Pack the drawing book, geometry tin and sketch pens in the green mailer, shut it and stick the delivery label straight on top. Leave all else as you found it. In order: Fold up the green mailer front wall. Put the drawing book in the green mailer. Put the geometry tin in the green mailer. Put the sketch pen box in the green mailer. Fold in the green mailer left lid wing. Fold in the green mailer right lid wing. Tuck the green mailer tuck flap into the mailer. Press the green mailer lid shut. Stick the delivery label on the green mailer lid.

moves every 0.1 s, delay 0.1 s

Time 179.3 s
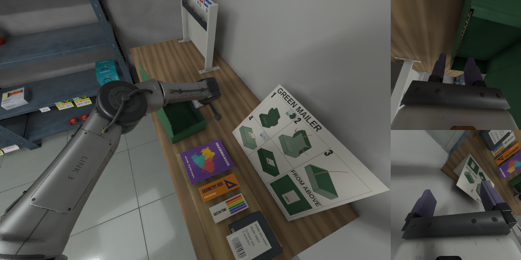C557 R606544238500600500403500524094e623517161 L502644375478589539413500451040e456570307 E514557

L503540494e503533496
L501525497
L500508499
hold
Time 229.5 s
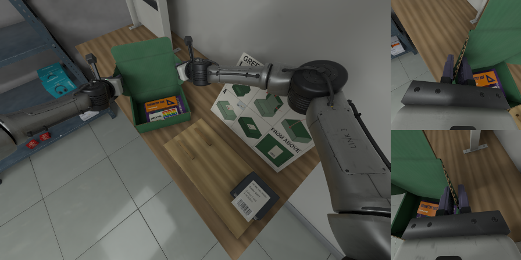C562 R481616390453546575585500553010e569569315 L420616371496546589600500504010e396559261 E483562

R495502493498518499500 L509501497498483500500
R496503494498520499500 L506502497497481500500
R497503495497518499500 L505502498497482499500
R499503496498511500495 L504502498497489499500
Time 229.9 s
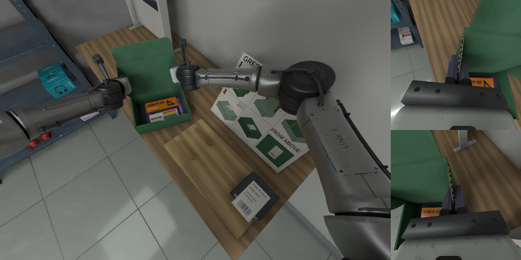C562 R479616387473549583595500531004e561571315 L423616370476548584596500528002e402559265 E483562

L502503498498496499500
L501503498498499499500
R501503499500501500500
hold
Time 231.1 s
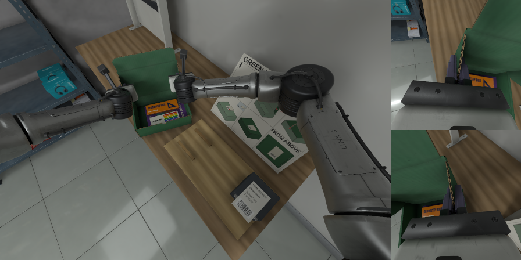C562 R482620376478547586597502524003e567574315 L427620359470547583594499534003e397561262 E483562

R505524484507499503500 L504523484508500501500
R504523486510500503500 L504523485510500502500
R504523487511500504500 L503523486512500503500e500523499
R503523489513500504500 L503523489513501503500e502525500
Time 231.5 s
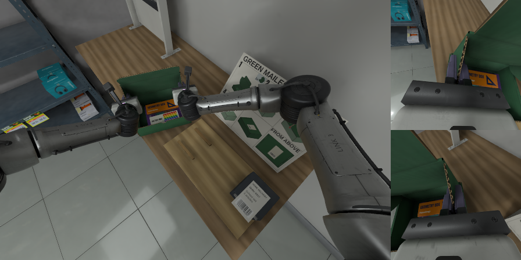C562 R484628370475532591597503526003e570583313 L429627353468532589594498534003e396570261 E483562

R503521491512500503500 L502521491512501503500
R502515495507500502500 L501515494507500501500
R501506498
L500503500
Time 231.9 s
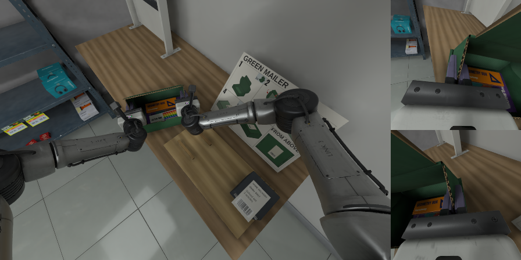C562 R485633367473516595596504527003e570590312 L430633350468516593594497533003e397577261 E483562

hold
R500502501498500499490 L500503500499501499512
hold
hold
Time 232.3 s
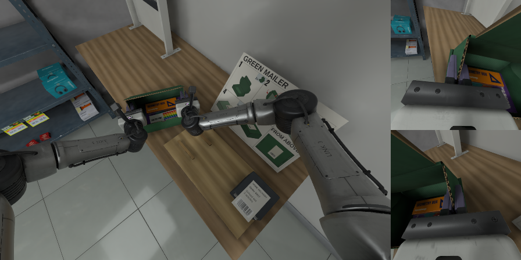C562 R485633367473516595596504527003e570590312 L430633350468516593594496533003e397577261 E483562

hold
hold
hold
L500500500500500500500
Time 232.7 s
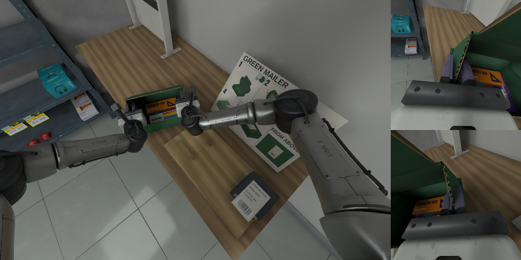C562 R485633367473517595596504527002e570590312 L430634350468517593594496533015e397578261 E483562

L501504494504501503500
L502509489507503506500e497516495
L501508491505502505500e497514495
L500503496
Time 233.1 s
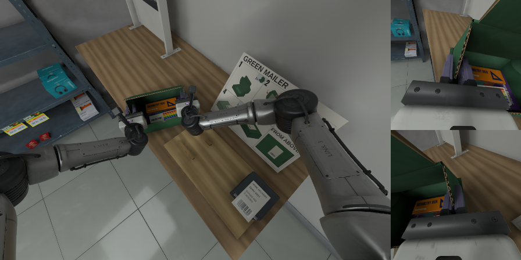C562 R485633367473517595596504527002e570590312 L430636347470510595595499530015e396582260 E483562

hold
L501500500500500500485
L500500500
hold
hold
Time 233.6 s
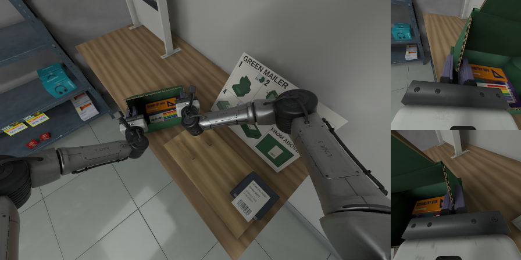C562 R485633367473517595596504527002e570590312 L430636347470509595595500531015e396582260 E483562

hold
hold
R500503501499501500513
hold
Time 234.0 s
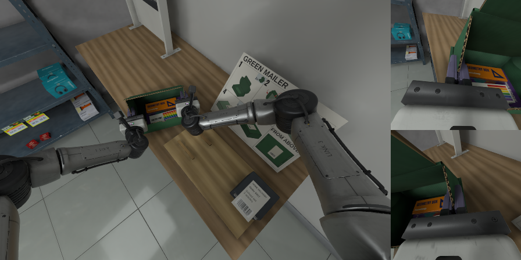C562 R485633367473517595596504526002e570590312 L430636347470509595595500530002e396582260 E483562

hold
hold
hold
R499500500
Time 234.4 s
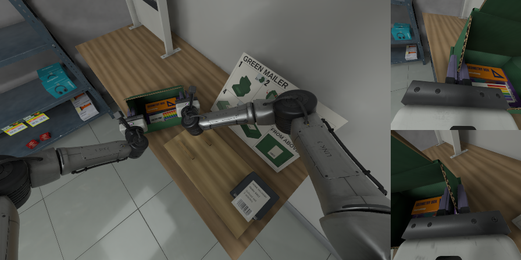C562 R485634367474518595597504526015e570590312 L430636347470509595595500530002e396582260 E483562

R500499496
R505496479
R510491460500499500485e516495500
R508482454499496499500e520487501
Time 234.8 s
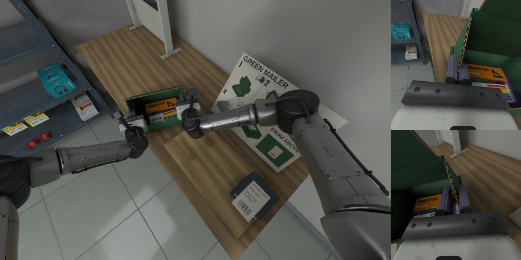C562 R487632358473518595596504526015e573590312 L430636347470509595595500530002e396582260 E483562

R502472458497492498500e519480502
R494463466495489498500e516473503
R488458472494487498500e510470503
R480455479493488499500e502466504
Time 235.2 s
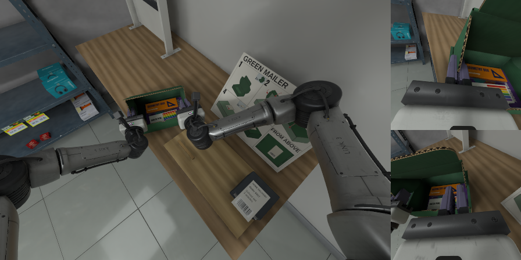C562 R485618343461525589592504540000e580579313 L430636346470509595595500530002e396582260 E483562

R475455484493491500500
R471455488494492500500
R468458491494493500500
R465468500493493500500
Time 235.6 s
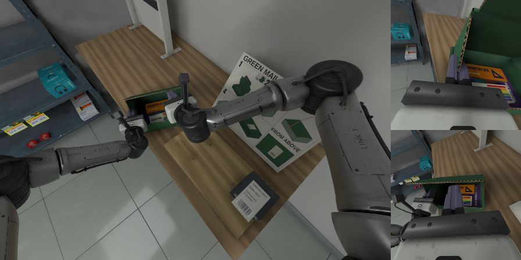C562 R474599337450533580586508550000e575566315 L430636347470509595595500530002e396582260 E483562

R461483509493493501500
R461502520494493501500
R466517524495494501500
R482524509
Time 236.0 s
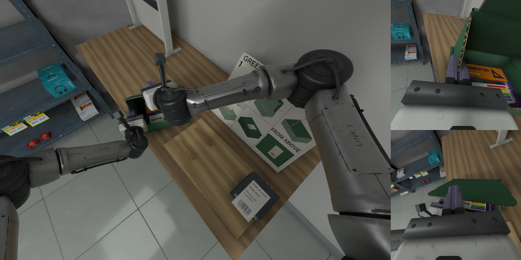C562 R458598344443539572581514557000e564565315 L430636346470509595595500530002e396582260 E483562

R498524491
R505525484
R505525488
R503526493
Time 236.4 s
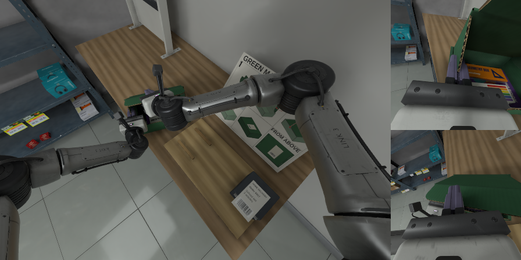C562 R457607340442539571580514558000e564571315 L430637346470507595595500530002e396583260 E483562

R502528497
R500528502503500501500
R499526507507500502500
R497523511510500503500
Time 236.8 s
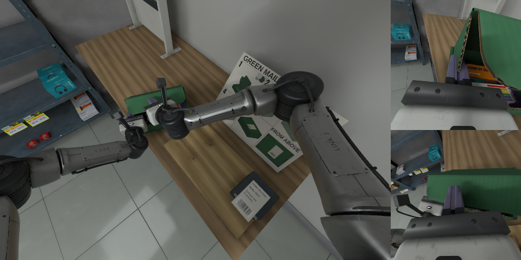C562 R457617341441534573580513558000e563580314 L430636347470508595595500530002e396582260 E483562

R497519513512500503500
R497515513512500503500
R497511513511500503500e495513497
R499507508507500502500e496508498
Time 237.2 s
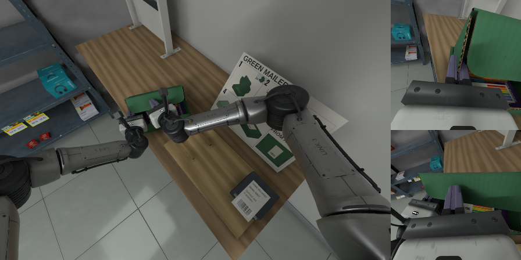C562 R456622346440518578579507560000e561588313 L430636347470508595595500530002e396582260 E483562

R500503503502500500500
R503496494496500499500
R505490488493500498500 L501500500500500500513
R504490491495500498500
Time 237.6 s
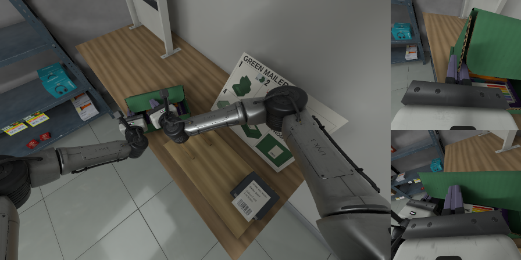C562 R456621343440521577579508560000e562586313 L430636347470509595595500531002e396582260 E483562

hold
hold
hold
hold
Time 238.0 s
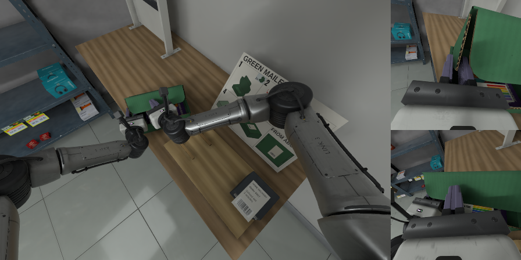C562 R457620343440523576579508560000e562585314 L430636347470509595595500530015e396582260 E483562

L500500497
L506498479
L509495462498501499500
L499493466494505497500e472493477
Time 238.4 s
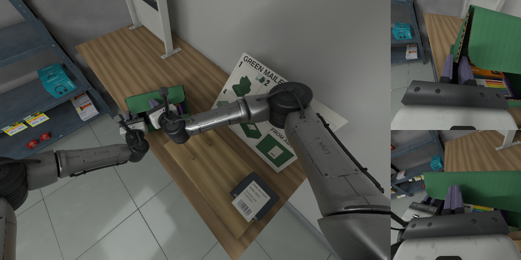C562 R457620343440523576579508560000e562585313 L432635338470510595595500530015e393582257 E483562

L486490481490509495500e465485470
L478488490488511494500
L479487493487512493485
L483490502488511492500
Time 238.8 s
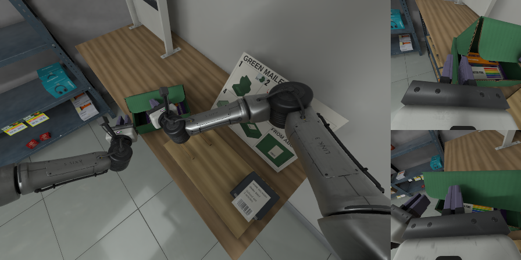C562 R457619343440523577580508560000e563584314 L426631332486528595599495516015e379573245 E483562

L487492513489511492500
L491494525489511491500
L494495533489511490500
L495496537490511490500
